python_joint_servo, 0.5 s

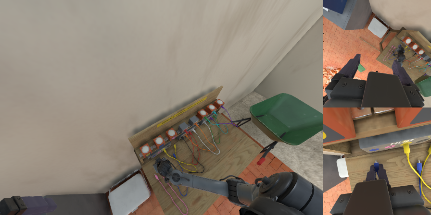R joints -8 17 -41 97 21 -62 26, 377 -124 58, 39 -2 -92, -4 -100 1, 13. L joints 162 43 -120 129 -77 53 -169, 321 210 653, 0 0 -100, 38 -92 0, 94. Torso joints 628. Base. Camera 221 -44 955, 50 -36 -79, -58 -81 0
right.servo_j([-0.145, 0.293, -0.710, 1.693, 0.374, -1.081, 0.453])
right.gripper.move(0.013)
left.servo_j([2.832, 0.742, -2.100, 2.257, -1.343, 0.919, -2.946])
left.gripper.move(0.094)
torso.move(0.628)
base.move(0.000, 0.000, 0.000)

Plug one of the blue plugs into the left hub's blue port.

right.servo_j([-0.138, 0.280, -0.692, 1.670, 0.352, -1.071, 0.456])
right.gripper.move(0.000)
left.servo_j([2.832, 0.743, -2.100, 2.256, -1.343, 0.919, -2.947])
base.move(0.000, 0.000, 0.001)
